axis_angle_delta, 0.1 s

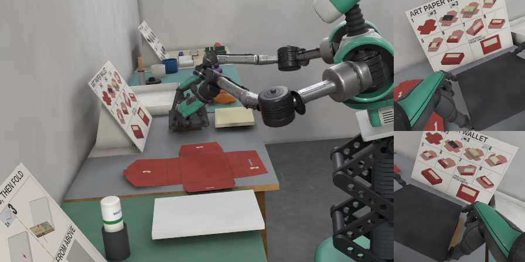R 722 -166 60, -5 34 -94, 97 25 4, 72, tips 14 -13 122, 15 106 124, 6 44 75, -10 40 66, -21 39 59. L 667 50 57, 10 -32 -94, -97 -25 -2, 72, tips 14 12 122, 15 -106 123, 6 -44 75, -10 -40 66, -21 -39 60. Base. Camera 236 1759 618, 22 -92 -31, -98 -20 -8

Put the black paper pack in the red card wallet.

right position: -2.0 6.1 0.2; rotation: 0.57 0.12 0.81 1.2; gripper: 7.1; thumb: 1.0 0.0 0.0; index: 0.4 -0.1 0.1; middle: 0.0 0.0 0.0; ring: 0.0 0.0 0.0; little: 0.0 0.0 0.1
left position: -2.0 4.9 0.2; rotation: -1.00 -0.04 0.00 0.7; gripper: 7.0; thumb: 0.6 -0.1 0.1; index: 0.4 0.4 0.2; middle: 0.0 0.0 0.0; ring: 0.0 0.0 0.0; little: 0.0 0.0 0.0
base: 0.0 0.0 0.0
